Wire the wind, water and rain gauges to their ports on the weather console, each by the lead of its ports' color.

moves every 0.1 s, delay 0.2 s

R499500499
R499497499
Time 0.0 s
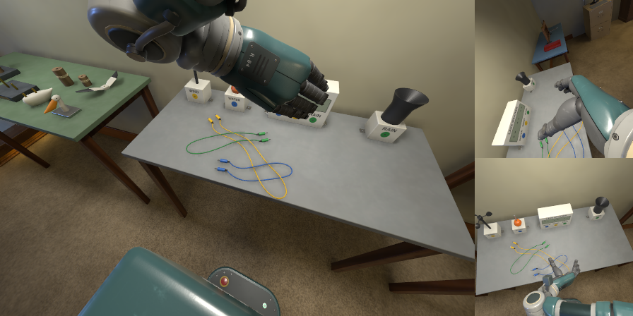C552 R525536323539553575582517445096t515488623i521606624m504606625r487607622l472604602e542479256 E526552

R499491499e500492500
R500484499e500483501
R499478499e500478501
R499474499e501478499
R499474499e501479499
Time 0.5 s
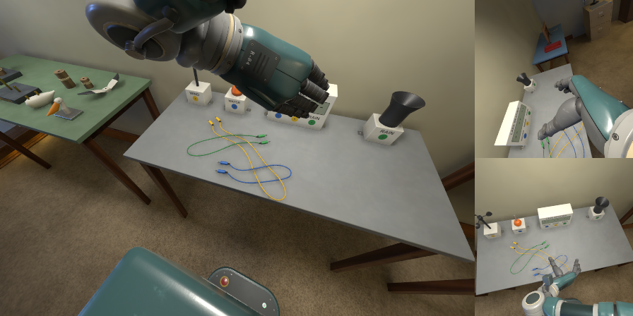C552 R525536323539553575582517445096t515488623i521606624m504606625r487607622l472604602e542480256 E526552

R499478499e500480500
R499480499e500480501
R499480499e500480500
R499480499e500480500
R499482499e500480501
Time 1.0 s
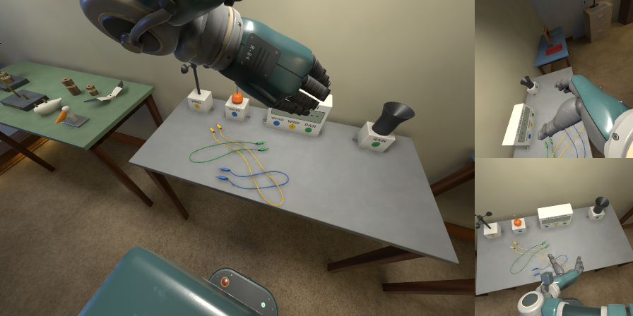C552 R525534323539554575582517445096t515488623i521606624m504606625r487607622l472604602e542480255 E526552

R499487499e499481503
hold
hold
hold
R500498499
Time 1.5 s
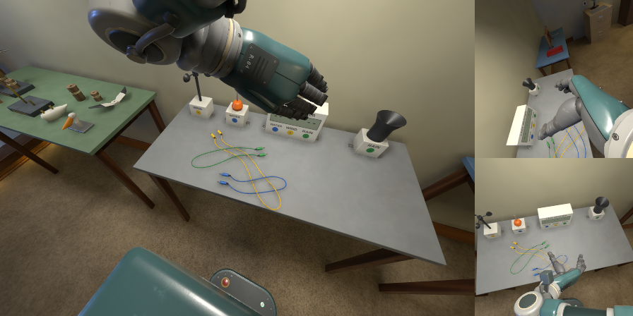C552 R524537323539553575582517445096t515488623i521606624m504606625r487607622l472604602e542479256 E526552

hold
hold
B504506503
B511517508
B520529514
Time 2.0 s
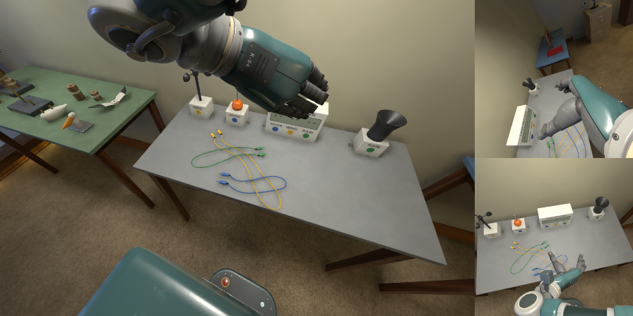C552 R525536323539553575582517445096t515488623i521606624m504606625r487607622l472604602e542479256 E526552

B527539518
B531546521
B533550523
B533550524
B532548523
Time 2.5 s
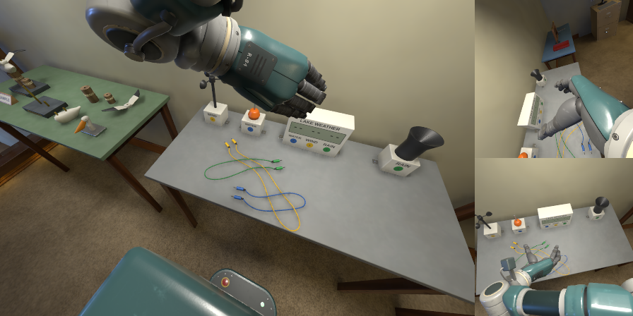C552 R524536323539554575582517445096t515488623i521606624m504606625r487607622l472604602e543479253 E526552

B528542520
B523534516
B516524512
B509513506
hold
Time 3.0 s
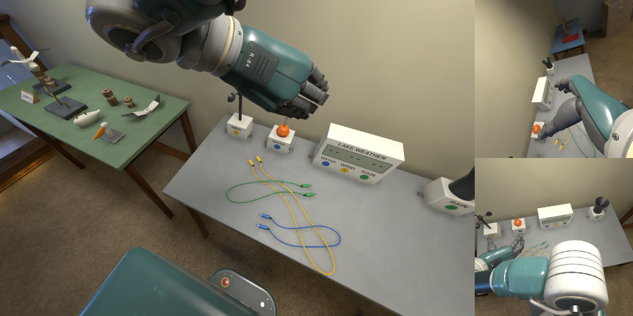C553 R525536322540554575582517445096t515488623i521606624m504606625r487607622l472604602e544479253 E526552

hold
hold
hold
hold
hold
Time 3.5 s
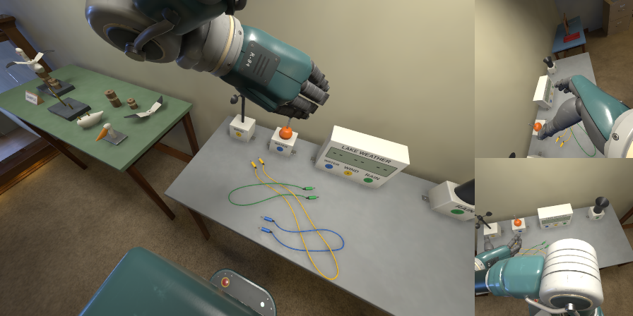C552 R524536322539553575582517445096t515488623i521606624m504606625r487607622l472604602e542479256 E526552

hold
hold
hold
E500496
E500483
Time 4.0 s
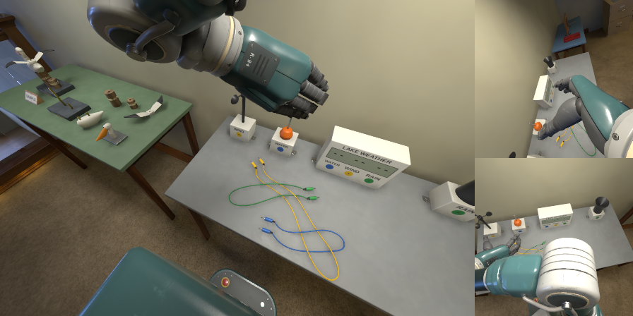C552 R525536323539553575582517445096t515488623i521606624m504606625r487607622l472604602e542479256 E526552

E500462
E500437
E500413
E500390
E500370
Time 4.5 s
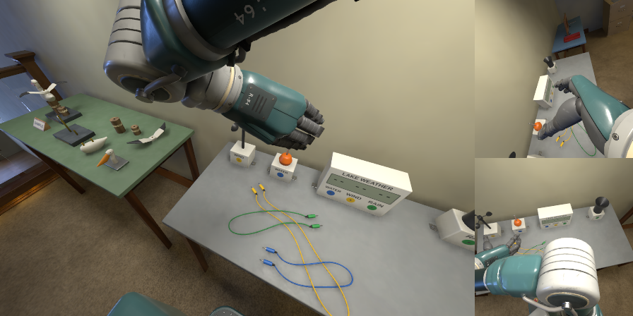C542 R525540321539553575582517445096t515488623i521606624m504606625r487607622l472604602e542482254 E526542

E500352
E458380
E401427
E353468
E330489
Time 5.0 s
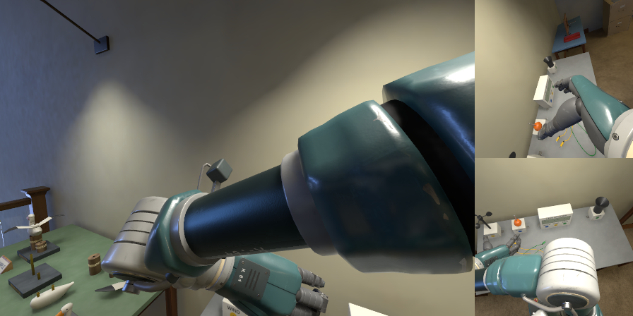C504 R517555320533553578586517452096t515488623i521606624m504606625r487607622l472604602e540497255 E521504

E343515
E397568
E449610
E482630
E495625
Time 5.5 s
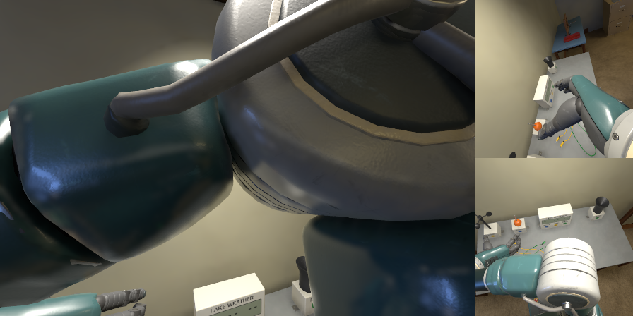C508 R450553305471553579596517524096t515488623i521606624m504606625r487607622l472604602e511495273 E478508

R500500499 E498608
E500586
E500561
hold
hold
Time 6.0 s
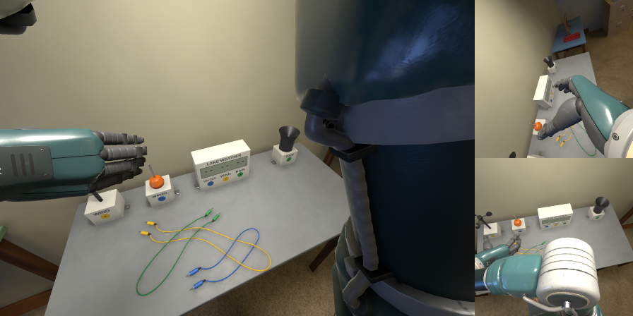C543 R447539305468553578595517527096t515488623i521606624m504606625r487607622l472604602e510482275 E476543

hold
hold
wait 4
Ri499500500m500493500r500499500
Ri497500500m500467494r500480501l501492504
Ri495500500m501444473r501448487l503463506
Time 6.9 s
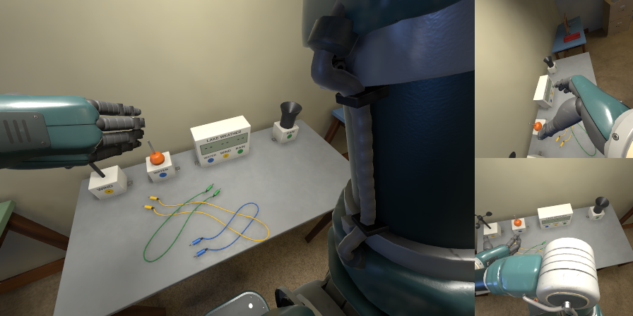C548 R447538306468553578595517527096t515488623i521606624m504606625r487607622l472604602e510480276 E476548

Ri495500500m502448456r502437457l507439486
Rm501471460r502457447l506445457
Rr502485460l505472453
Rm501498493r501498486l501496471
Rm501499494r500500498l500501491
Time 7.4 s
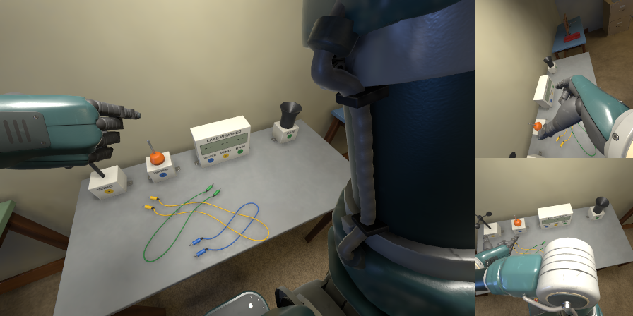C548 R447538306468553578595517527072t515488623i515605624m506544582r489540576l480539578e510480276 E476548

Rr500500498l500501497
Rr500500498l500500498
Rr500500498
Rr500500498
R500501499t500503501i500492502
R502509502499502499500t500508502i500486502e495506512
R504520506498504499500t500511501i500484497e490514525
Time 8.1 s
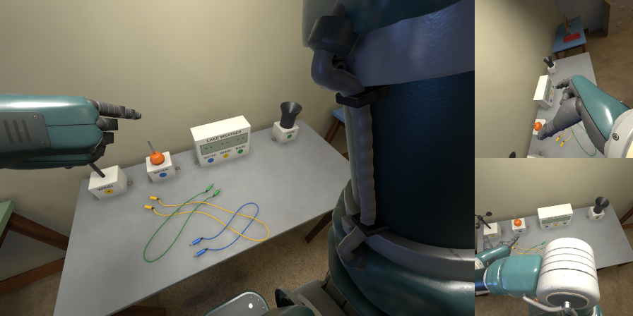C548 R447538306468553578595517527071t515488623i515605624m507543574r490540567l479539560e510480276 E476548

R505533512497507498500t500511501i500488494e485526539
R507543515495509497500t500509498i500490487e482538550
R508550517494511497500t500509493i501489485e483549555
R509552518495511497500t500511486i501489489e485549547
R510552518495511497500t500511484i501490495e489545536
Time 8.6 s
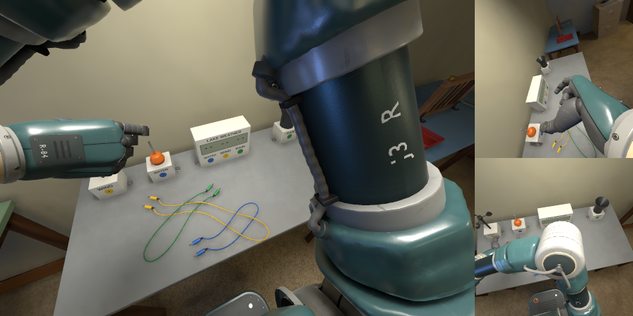C548 R450552312478558578597515517047t515501625i515585619m507543574r490540567l479539559e504491292 E476548

R509552517494511498500t501511488i501491499e492542530
R509552518494512498500t501512494i501489500e494543527
R509552519494511498500t501511498i501495500e497545526
R509553519493511499500t501511499i501495500e500547524
R509553519493511499500e503549522
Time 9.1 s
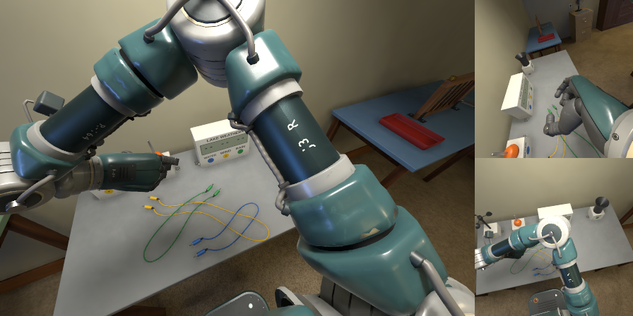C548 R455581322498567574599511494022t516519607i517568608m507543574r490540567l479539559e498516312 E476548

R509553518494511499500t501505500e503549518
R509552518494511500500t500497499i501496498r500500499e503543513
R508552519494511500500t501506497i502489495m500500498r500500497l500500498
R508553519493511500500t500501500i499500500m499500500r500500499l501500500
R508553519493511500500t500505499i500497499m500500499
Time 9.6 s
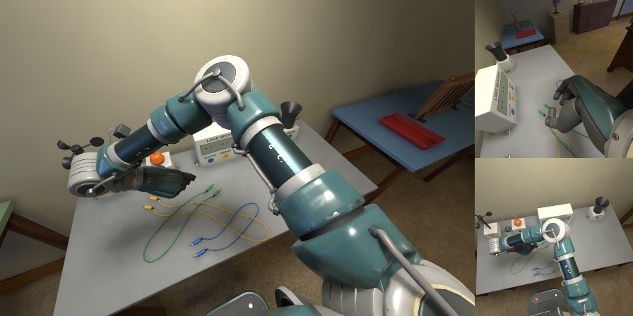C548 R461610332514576564596506471008t518529606i518562608m507543574r490540566l479539559e499541322 E476548

R508552519494511501500t500499502i499507503m500500501r500500501l500500501
R508550518494510502500t500499501r500500501
R508547516494509502500e501542497
R506537513496508501500e501537494
R504525509497506501500e500529494
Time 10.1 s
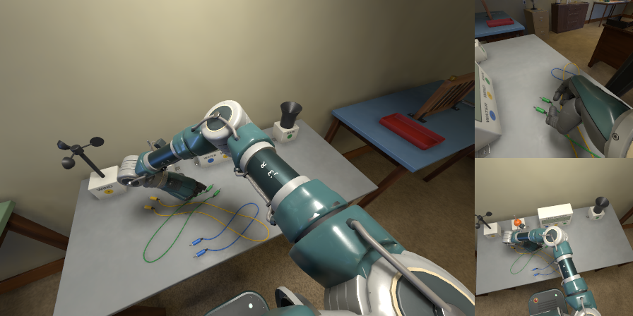C548 R466640343526583549587502451005t518532606i518562607m506543574r490540566l479539559e499562323 E476548

R501512503e500516496
hold
R500499499
hold
hold
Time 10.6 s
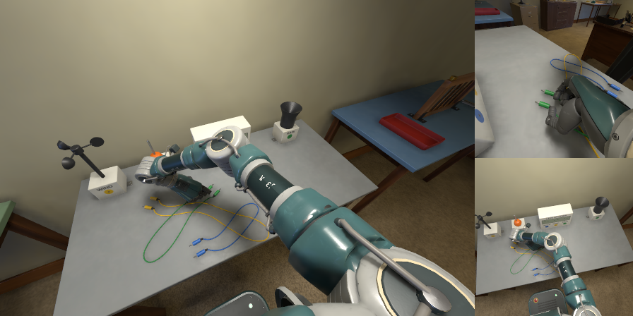C548 R468652347529586542583500444007t518531606i518563608m506543574r490540566l478539559e499575321 E476548

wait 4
R500498498
hold
R499499498
hold
hold
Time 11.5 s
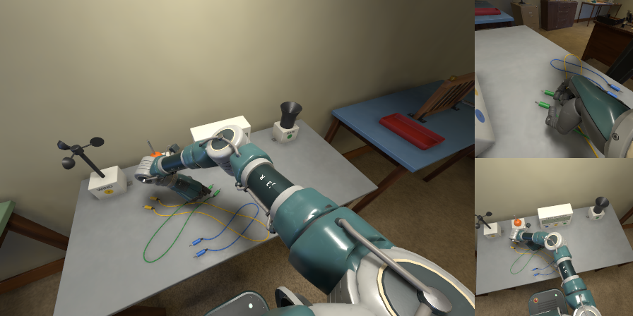C548 R468652347529586543583500444007t518531606i518563608m506543574r490540566l478539559e500574322 E476548

R503504500
R505509503
R507514506
R507518506
R506518504500501500500e499517495
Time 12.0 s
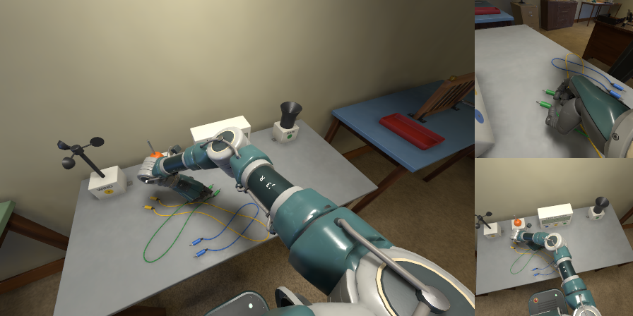C548 R470655349529586543583500444007t518531606i518563608m506543574r490540566l478539559e500576321 E476548

R503515502e500518494
R501510500e500515494
R501506499e499510496
R501504499i499500500e499506497
hold
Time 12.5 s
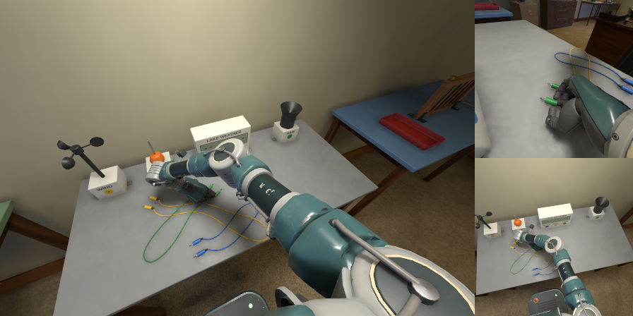C548 R472662351529586542582500443007t518531606i518563608m506543574r490540566l479539559e500583319 E476548

hold
hold
Rl501500501
hold
Rr500501500
hold
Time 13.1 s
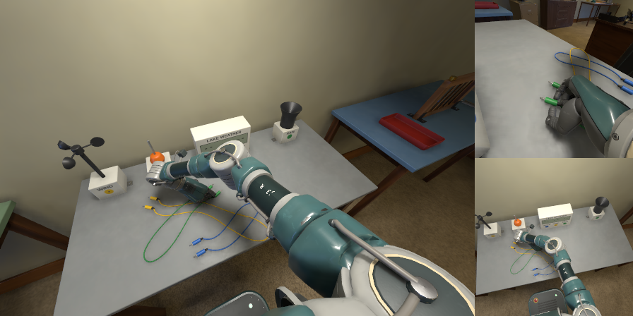C548 R472663351529586541582499443007t518531606i518563608m506543574r490540566l479539559e500584319 E476548

Rt500503500i501497500
Rt500505500i501495500
hold
Ri500495500
Rt500500499i500498499l500500499
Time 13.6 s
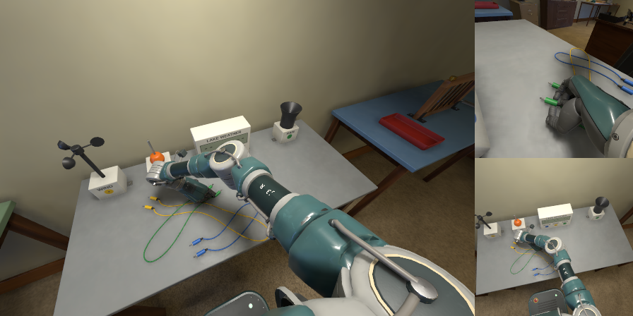C548 R472663351529586541582499443003t518533606i518561608m506543574r490540566l479539560e500584319 E476548

Rt500504497i501494497m500500498r500500498l500500498
Rt501508495i502491495m500500497r500500497l500500497
Rt501509495i502491495m500500497
Rm500500497r500500497l501500497
Rt501509496i501491495m500500497r500500497
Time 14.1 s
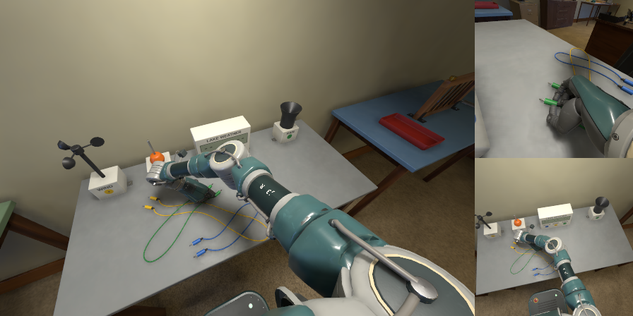C548 R472663351529586541582499443001t518535606i519558608m506543572r490540565l479539558e500584319 E476548

R500501500m500500497l501500497
R499497500m500500497r500500497
R499493500
R500486499m500500497r500500497l500500498
R501481499
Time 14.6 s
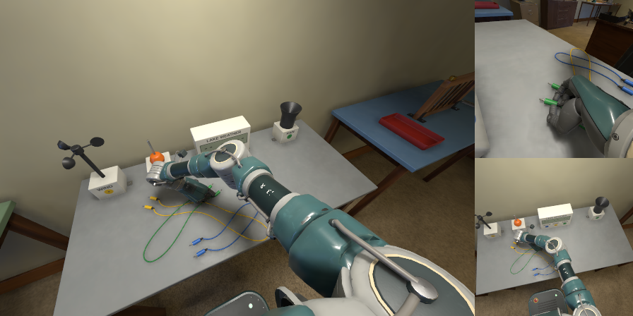C548 R472662351529586542582500443000t518535606i518557607m507543568r490540561l480539555e501584319 E476548

R500480499
R500483498m500501498r500501498l500501499
R500490499
hold
Rm500501499r499501499l500501499
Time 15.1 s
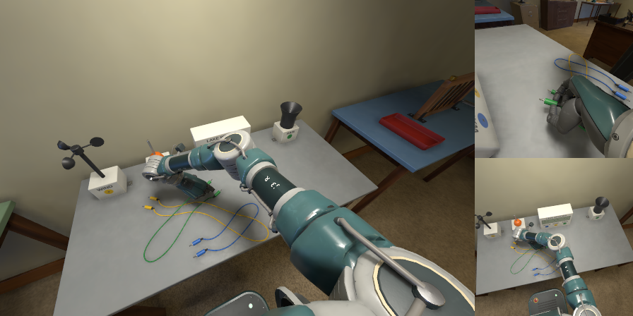C548 R472654351529586542582500443000t518535606i518557607m507543564r490540558l479539552e504578322 E476548

hold
hold
Rr500501499l500501500
R504499500500497500500
R511499504500493500500
R521498511500488500500
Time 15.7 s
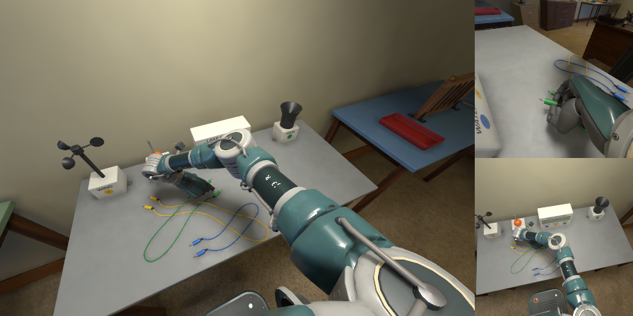C548 R472653351529586542583500443001t518535606i518557607m507545563r490542556l478541551e504578323 E476548

R530497518500482500500
R537496521499478500500
R540496521499477500500
R541496522499476500500
R540496523500476500500
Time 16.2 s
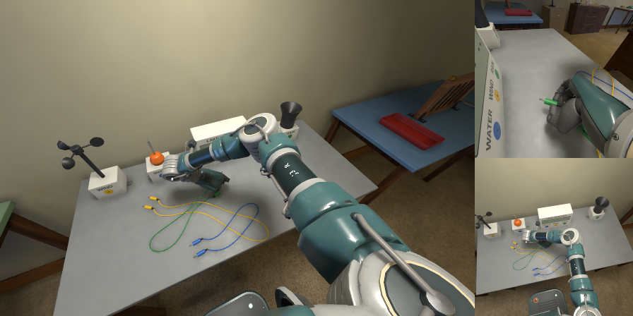C548 R486652360515586549596500471001t518535606i518557607m507545563r490542556l478542551e518572329 E476548

R539497524500476500500
R538498526499476500500e552489500
R534501528499476500500e549494497
R528505531500477500500e540497495
R515507528500482500500
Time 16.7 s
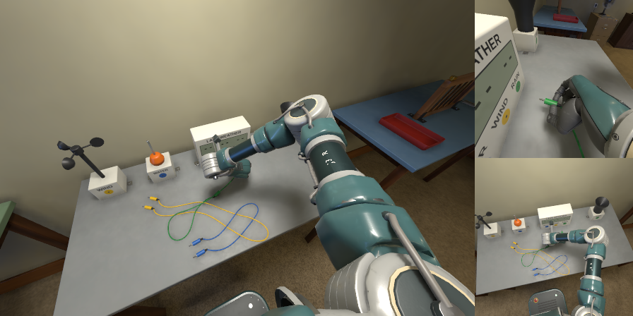C548 R507651374492587549599500516001t518535606i518557607m507545563r490542556l478542551e545562333 E476548

R502508521500490500500
R495507513501496500500
hold
hold
R500499498500500500500
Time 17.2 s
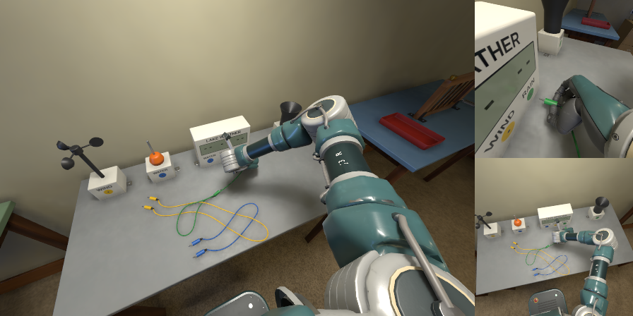C548 R511655386481587546592500538001t518535606i518557607m507545563r490542556l478542551e555562332 E476548

hold
hold
hold
R500499499
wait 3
R499499501
R498498504
R497497507500501500500
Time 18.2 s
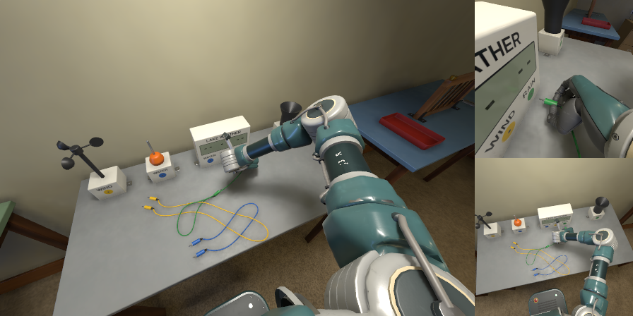C548 R511655386481587546592500538001t518535606i518557607m507545563r490542556l478542551e555562332 E476548

R497496509500502500500
R497497507
R498499504
R498499503
R498499503
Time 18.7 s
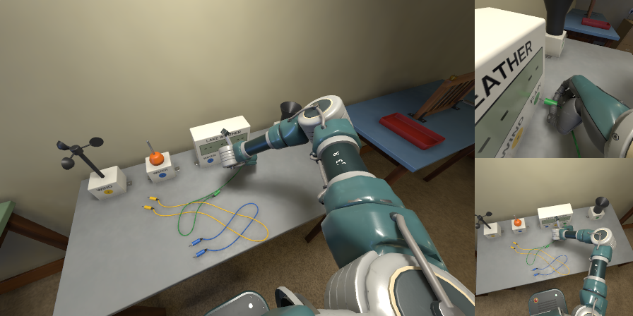C548 R510654390482587546593500537001t518535606i518557607m507545563r490542556l478542551e553562332 E476548

R498499503
R498500502
hold
R499499500
hold
